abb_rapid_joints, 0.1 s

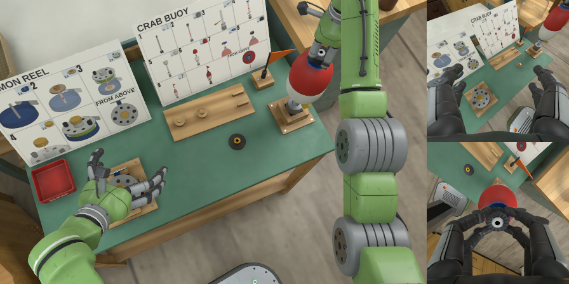R joints 28 42 56 12 56 -143 82, 588 -469 373, 0 1 -100, 58 -81 -1, 20, tips 19 -18 145, 18 18 145, -18 17 145, -18 -17 145. L joints 0 -25 71 88 71 -114 97, 537 58 407, 54 -54 -64, -71 -70 0, 124, tips 19 70 147, 18 -70 146, -18 -70 147, -18 70 147. Torso joints 837. Camera 281 -1 1157, 28 -16 -95, -48 -88 0
T_ROB_R: MoveAbsJ [28.4,42.1,55.6,12.3,56.4,-142.6,81.9], vmax, fine, tool0;
T_ROB_R: g_MoveTo 20.3;
T_ROB_R: Set_thumb [19.3,-18.2,145.2];
T_ROB_R: Set_index [18.4,18.1,145.0];
T_ROB_R: Set_middle [-18.4,16.7,145.1];
T_ROB_R: Set_ring [-18.4,-17.2,144.9];
T_ROB_L: MoveAbsJ [-0.2,-25.2,71.5,88.2,70.8,-114.4,97.2], vmax, fine, tool0;
T_ROB_L: g_MoveTo 123.9;
T_ROB_L: Set_thumb [18.6,70.3,146.5];
T_ROB_L: Set_index [18.4,-69.5,146.4];
T_ROB_L: Set_middle [-18.4,-70.0,146.8];
T_ROB_L: Set_ring [-18.4,69.7,146.8];
Set_torso [836.8];

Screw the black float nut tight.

T_ROB_R: MoveAbsJ [28.5,41.9,56.6,11.3,55.8,-141.6,111.0], vmax, fine, tool0;
T_ROB_R: g_MoveTo 5.6;
T_ROB_R: Set_thumb [18.3,0.4,137.1];
T_ROB_R: Set_index [18.4,-9.6,132.1];
T_ROB_R: Set_middle [-18.4,-10.0,132.2];
T_ROB_R: Set_ring [-18.4,9.4,131.9];
T_ROB_L: MoveAbsJ [-0.1,-25.2,71.4,88.3,70.8,-114.4,97.1], vmax, fine, tool0;
T_ROB_L: g_MoveTo 124.3;
T_ROB_L: Set_index [18.4,-69.6,146.3];
T_ROB_L: Set_middle [-18.4,-69.8,146.9];
